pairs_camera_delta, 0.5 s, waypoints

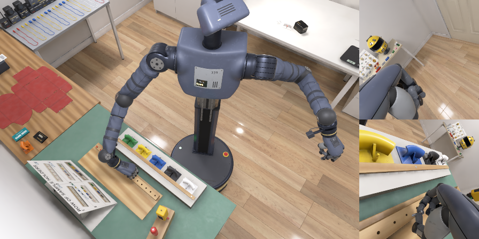R -274 319 1459, 1 71 70, 100 4 -6, 0, tips 17 37 106, 19 53 108, 7 43 70, -10 41 62, -21 40 56. L 660 176 1175, 3 55 83, -53 -70 48, 0, tips 21 -44 80, 18 -47 124, 6 -44 74, -10 -40 66, -22 -38 60. Base. Camera 1444, -3 -55 -84

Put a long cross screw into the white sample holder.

R: position x=+129 y=-52 z=-51 rotation rx=+5.1 ry=+2.6 rz=-4.0 thumb thumb_x=+0 thumb_y=+2 thumb_z=+0 index index_x=+0 index_y=-1 index_z=-1 middle middle_x=+0 middle_y=+0 middle_z=+0 ring ring_x=+0 ring_y=+0 ring_z=+0 little little_x=+0 little_y=-1 little_z=+0 | L: position x=+0 y=+0 z=+0 thumb thumb_x=+1 thumb_y=+0 thumb_z=+0 index index_x=-1 index_y=-2 index_z=+1 middle middle_x=+0 middle_y=+0 middle_z=+0 ring ring_x=+0 ring_y=+1 ring_z=+0 little little_x=+0 little_y=+0 little_z=+0 | base forward=+0 left=+0 turn_left=+0.0
